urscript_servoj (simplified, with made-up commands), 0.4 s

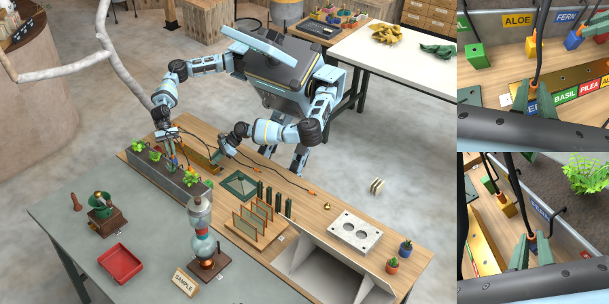R joints 118 48 -95 79 -60 39 -42, 682 -214 65, 42 63 -65, 84 -55 0, 14. L joints 124 22 -104 103 -137 49 69, 600 -32 59, 61 -42 -67, -57 -82 0, 14. Torso joints 334. Base. Camera 1712 1013 1445, -57 -49 -66, -62 79 -5
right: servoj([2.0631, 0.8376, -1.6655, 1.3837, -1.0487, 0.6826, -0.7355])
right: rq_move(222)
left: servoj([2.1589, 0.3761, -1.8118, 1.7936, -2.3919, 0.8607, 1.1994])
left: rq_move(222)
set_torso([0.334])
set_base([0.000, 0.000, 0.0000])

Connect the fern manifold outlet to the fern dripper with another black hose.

right: servoj([2.0667, 0.8382, -1.6651, 1.3794, -1.0461, 0.6959, -0.7331])
right: rq_move(189)
left: servoj([2.1599, 0.3801, -1.8100, 1.8006, -2.3916, 0.8641, 1.2000])
left: rq_move(189)
set_base([0.000, 0.000, -0.0001])
